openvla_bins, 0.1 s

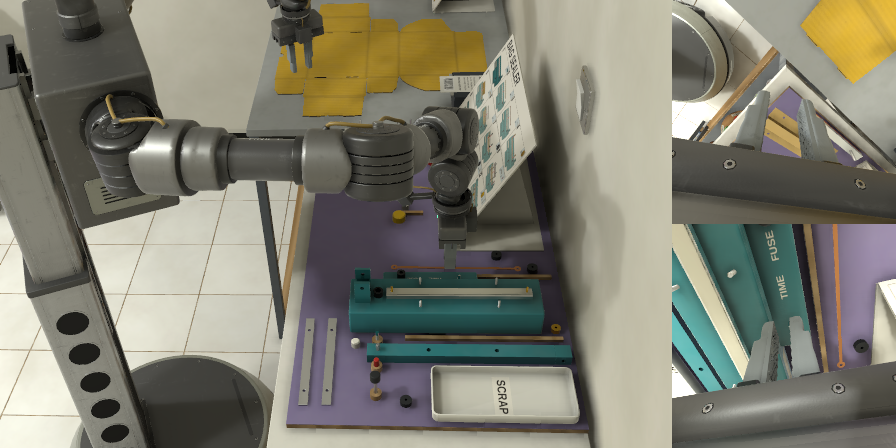R 212 64 1545, 6 76 65, 6 -65 76, 13. L -83 -377 1961, 6 76 65, 90 -33 30, 28. Base. Camera 1973, -6 -76 -65

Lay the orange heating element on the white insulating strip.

113 126 142 128 129 129 31 128 128 128 128 128 128 66 128 128 128
